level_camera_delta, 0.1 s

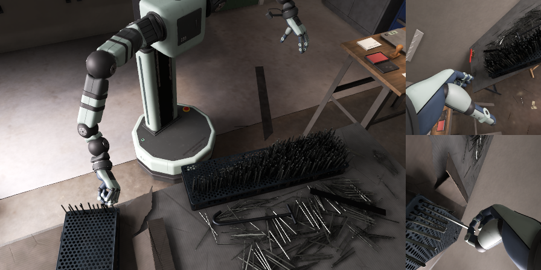R -295 989 518, -33 57 -75, 89 -8 -45, 0, tips 14 33 91, 16 45 92, 5 37 57, -8 35 51. L 397 752 1134, 0 100 0, -73 0 68, 81, tips 13 10 103, 18 -89 104, 3 -89 105, -11 -90 102. Base. Camera 1161, 3 76 65, 100 -4 0

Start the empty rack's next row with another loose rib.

R502500502500500501500t501503498i500497498m500500500r500500500 L500500500500500500500 B500500500
